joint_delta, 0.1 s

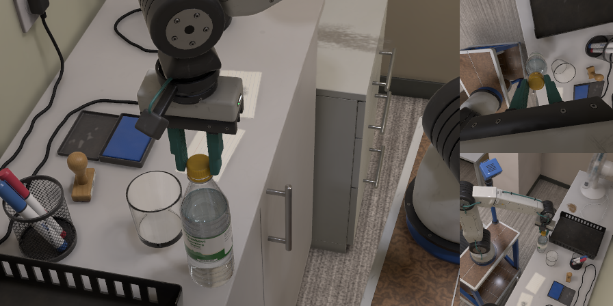R joints -37 -7 121 0 66 118, 553 207 225, 0 0 -100, 99 16 0, 32. Camera 242 795 890, 29 -65 -70, -93 -36 -6

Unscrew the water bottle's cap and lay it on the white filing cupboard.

R500506512501483222488
